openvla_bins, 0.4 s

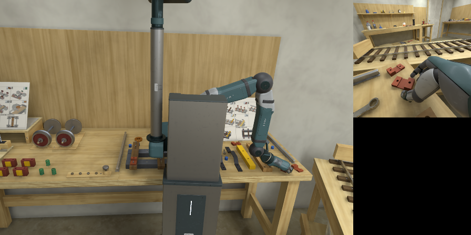R 599 287 1413, 44 48 75, 74 27 -61, 28, tips 15 17 124, 15 77 125, 6 44 74. Base. Camera 781, 4 -93 -37

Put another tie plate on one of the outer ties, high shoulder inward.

128 128 128 128 128 128 50 128 134 128 129 123 128 128 128 128 128 128 128
